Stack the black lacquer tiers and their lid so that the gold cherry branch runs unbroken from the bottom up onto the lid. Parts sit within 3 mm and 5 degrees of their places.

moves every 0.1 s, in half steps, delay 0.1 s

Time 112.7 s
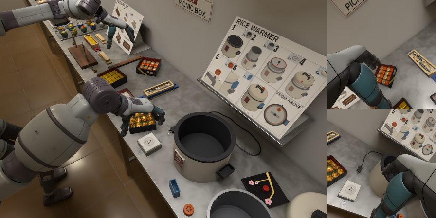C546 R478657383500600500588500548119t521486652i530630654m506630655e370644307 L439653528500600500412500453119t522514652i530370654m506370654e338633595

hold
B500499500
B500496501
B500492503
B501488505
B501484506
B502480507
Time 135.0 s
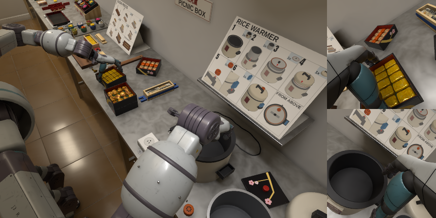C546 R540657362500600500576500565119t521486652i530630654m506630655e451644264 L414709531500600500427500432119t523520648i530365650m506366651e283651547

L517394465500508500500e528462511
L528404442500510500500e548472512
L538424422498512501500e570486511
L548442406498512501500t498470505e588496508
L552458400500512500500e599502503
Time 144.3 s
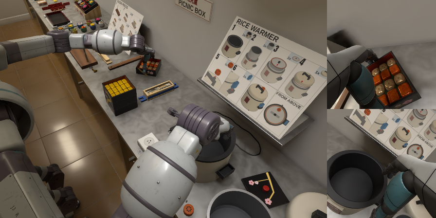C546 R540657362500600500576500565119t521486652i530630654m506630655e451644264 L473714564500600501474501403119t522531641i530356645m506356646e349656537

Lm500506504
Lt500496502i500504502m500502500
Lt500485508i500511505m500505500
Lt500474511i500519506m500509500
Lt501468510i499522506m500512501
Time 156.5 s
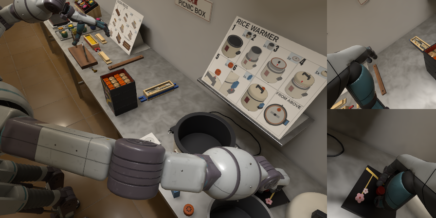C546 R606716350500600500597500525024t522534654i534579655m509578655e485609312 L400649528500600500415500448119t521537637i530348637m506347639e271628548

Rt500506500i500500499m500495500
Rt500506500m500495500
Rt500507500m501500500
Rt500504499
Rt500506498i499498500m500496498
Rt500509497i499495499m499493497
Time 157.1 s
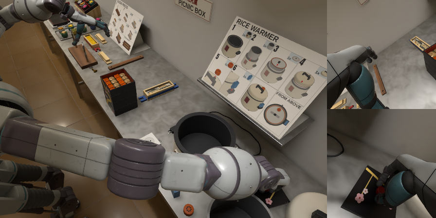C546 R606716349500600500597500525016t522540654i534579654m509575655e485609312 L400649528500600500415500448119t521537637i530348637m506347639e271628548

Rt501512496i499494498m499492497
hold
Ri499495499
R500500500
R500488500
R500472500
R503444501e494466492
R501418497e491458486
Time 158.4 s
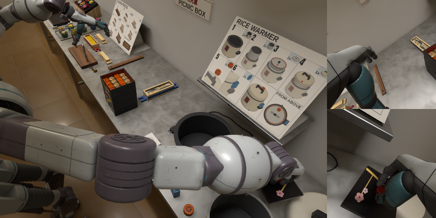C546 R608690346500600500597500525013t522542653i534578655m509573654e480596306 L400649528500600500415500448119t521537637i530348637m506347639e271628548

R466408472e461486428
R449430473499498503500t499511497i499494498
R444446480
R439466485501496502500
R444476489
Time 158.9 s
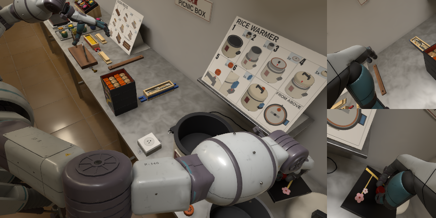C546 R599669339500600500597500526013t522541653i534578654m509573654e471592290 L400649528500600500415500448119t521537637i530348637m506347639e271628548

R452486492501494502500
R457490494499494503500
R459494493499492503500
R459492493500494500500
R460492495500494500500
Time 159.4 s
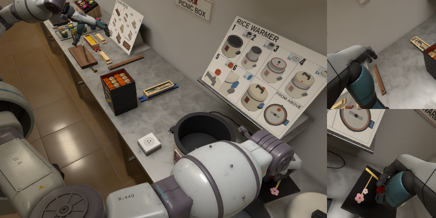C546 R587664337500600500595500530013t521541653i534577654m509573654e462599275 L400649528500600500415500448119t521537637i530348637m506347639e271628548

R466492499501494502500e482548471
R474496501501494502500e487530482
R478498506501494502500
R479498508498494501500
R480494505498494501500e491504491
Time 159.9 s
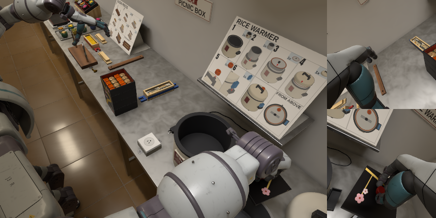C546 R579663336500600500594500535013t521541653i534577654m509573654e457610268 L400650528500600500415500448119t521537637i530348637m506347639e271629548

R479494501500494500500e488496488
R479496501501494502500
R479496501501494502500
R478500504500494500500
R480496505500496500500
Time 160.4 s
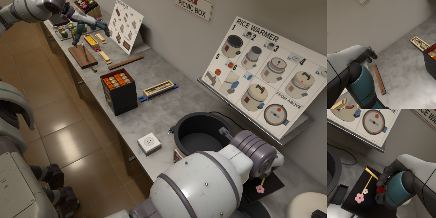C546 R574662337499600500592501540013t521541653i534577654m509573654e454608265 L400649528500600500415500448119t521537637i530348637m506347639e271628548

R476494505500494500500
R450492520501486502500
R420488536500476500500
R402488554500470500500
R402488563500468500500
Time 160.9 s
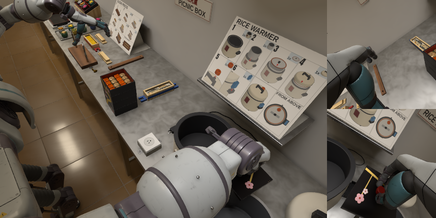C546 R563661341500600499587501549013t521541653i534577654m509573654e448595263 L400649528500600500415500448119t521537637i530348637m506347639e271628548

R408492571501468502500
R413494577501468502500
R417496580502468504500
R418494584502468504500
R419494586501468502500
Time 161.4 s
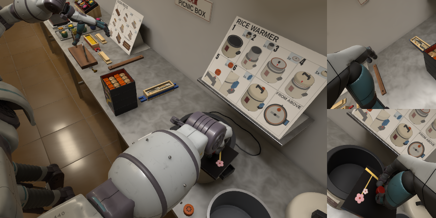C546 R540659359500600499570500571013t521541653i534577654m509573654e443590260 L400649528500600500415500448119t521537637i530348637m506347639e271628548

R423494588503470501500
R426496591501470502500
R429498592501468502500
R431498591501468502500t501511497i499494498m500495499
R433498590501470502500
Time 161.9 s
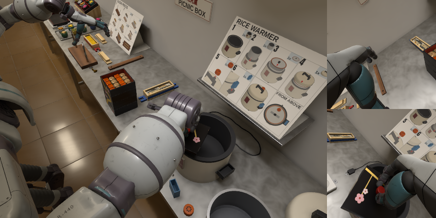C546 R520658381500600499548501588013t521541653i534577654m509573654e449600262 L400649528500600500415500448119t521537637i530348637m506347639e271628548

R439498585501472502500
R445500575501474502500
R445498575501476502500
R440496582500474500500
R433498592500470500500
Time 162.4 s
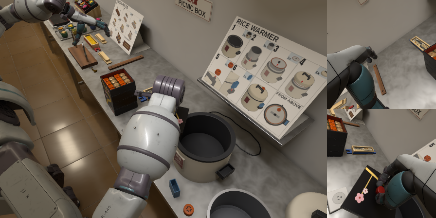C546 R504658402500600500526501597013t521541653i534577654m509572655e462634274 L400649528500600500415500448119t521537637i530348637m506347639e271628548

R431498596500468500500
R432498597500468500500
R432498595500470500500
R430498594501470502500
R429496592501468502500
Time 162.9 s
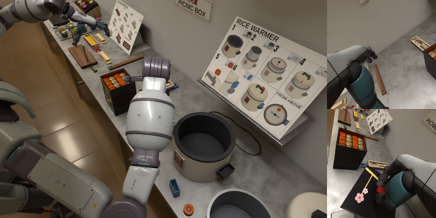C546 R487658425500600499499501600013t521541653i534577654m509572655e475656302 L400649528500600500415500448119t521537637i530348637m506347639e271628548

R432498593501468502500
R432498593500468500500
R432498595500470500500
R432496593502470499500
R432498593503470501500
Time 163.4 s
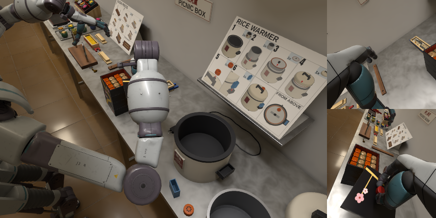C546 R470657449500600499471501596013t521541653i534577654m509572655e482664332 L400649528500600500415500448119t521537637i530348637m506347639e271628548

R432500593501470502500
R432500593500474500500
R433502590502480499500
R436506584502486499500
R445510571501490502500
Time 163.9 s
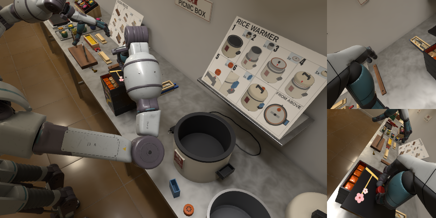C546 R452658473500600499450501586013t521541653i534577654m509572655e483667362 L400649528500600500415500448119t521537637i530348637m506347639e271628548

R460512555
R476514534
R488514517
R495508504
R497502499502500499500
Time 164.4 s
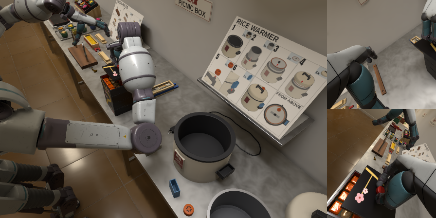C546 R443661486500600499446500584013t521541653i534577654m509572655e480669375 L400649528500600500415500448119t521537637i530348637m506347639e271628548

hold
hold
R497500495
R497500488
R492502479502502499500
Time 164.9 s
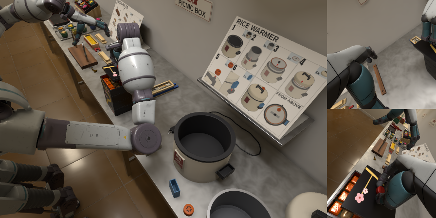C546 R442662485500600500446500584013t521541653i534577654m509572655e480669375 L400649528500600500415500448119t521537637i530348637m506347639e271628548

R489502472504502498500
R486506467504502500500
R487510469504502500500
R492518479504502498500
R496522491
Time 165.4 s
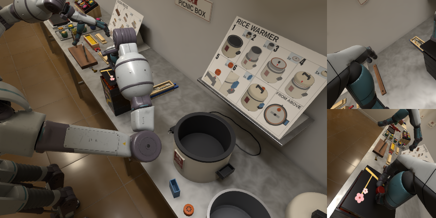C546 R440663479501600503447498585013t521541653i534577654m509572655e480672367 L400649528500600500415500448119t521537637i530348637m506347639e271628548

R497522499
R500518500
R500514500
R500510500
R500504500
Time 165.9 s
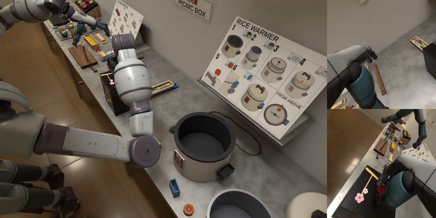C546 R439668478502600504447498585013t521541653i534577654m509572655e479675364 L400649528500600500415500448119t521537637i530348637m506347639e271628548

hold
hold
Rt500508498i500495499m500496498
Rt500503499i500498499m500499499
R500500500t500499500i500501500m500501500
hold
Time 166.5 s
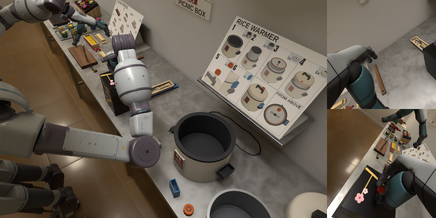C546 R439668478502600504447498585014t521541653i534578654m509573655e479675364 L400649528500600500415500448119t521537637i530348637m506347639e271628548

Rt500499500i499501500m500501500
Rt500499500i500501500m500501500
Rt500497500i500503500m500503500
Rt500492500i500507500m500509500
Rt500488500i500510500m500513499
Rt500485499i500510500m500512499
R502488499t500487500m500507500
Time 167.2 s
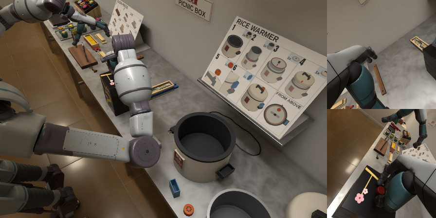C546 R439668478502600504447498585031t521533653i534586654m509583655e479675364 L400649528500600500415500448119t521537637i530348637m506347639e271628548

R502474499t500494500i500502500
R498450492t500502500i500499500
R490434480t500505500i500498500
R484422457i500498500
R477424433498500501500
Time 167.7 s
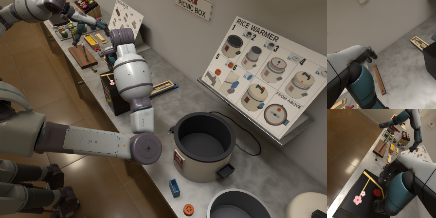C546 R439659476502600504448498585045t521525653i534591654m509590655e481670366 L400649528500600500415500448119t521537637i530348637m506347639e271628548

R473430417496500502500
R471434412
R469436413496500502500
R468438411
R469440413495500504500
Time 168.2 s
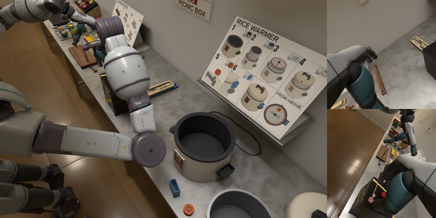C546 R432641456502600503448498585043t521527653i534590654m509590655e485661359 L400649528500600500415500448119t521537637i530348637m506347639e271628548

R471444416
R474452428
R480460441
R484474459
R491482473
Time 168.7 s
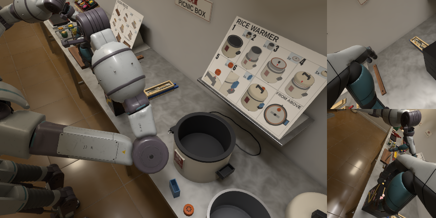C546 R425628436500600502448499585043t521527653i534590654m509590655e488652350 L400649528500600500415500448119t521537637i530348637m506347639e271628548

R496492487
hold
hold
hold
hold
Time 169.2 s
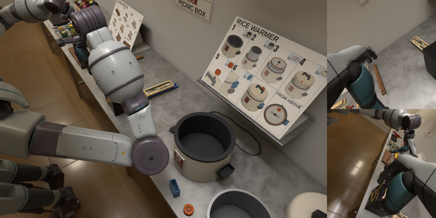C546 R424626433500600501448499585043t521527653i534590654m509590655e488650348 L400649528500600500415500448119t521537637i530348637m506347639e271628548

hold
hold
hold
hold
hold
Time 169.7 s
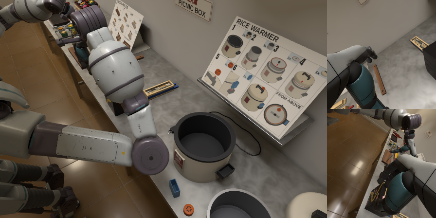C546 R424626433500600501448499585043t521527653i534590654m509590655e488650348 L400649528500600500415500448119t521537637i530348637m506347639e271628548

hold
hold
hold
hold
hold
